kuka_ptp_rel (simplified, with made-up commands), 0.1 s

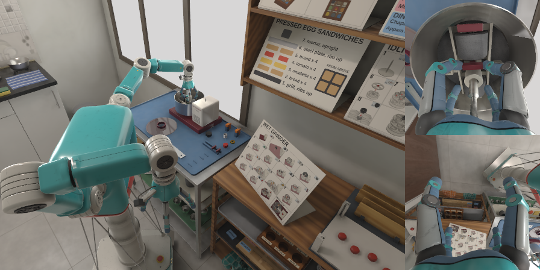R joints 9 147 9 107 -31 87 109, 315 -367 395, 0 0 -100, 0 100 0, 126, tips 0 -73 123, 72 0 123, 0 72 123, -72 0 123. L joints 71 96 -86 65 -69 78 61, 394 687 145, 0 -1 -100, 19 98 -1, 61, tips 0 32 123, 31 0 122, 0 -43 123, -43 0 123. Torso joints 416. Base. Camera 384 -833 1035, 5 78 -63, 100 -7 0

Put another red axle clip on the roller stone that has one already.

L: PTP_REL {A1 -0.17, A2 -0.12, A3 -0.04, A4 -0.04, A5 0.05, A6 -0.22, A7 -0.01}
L: GRIP(59.6)
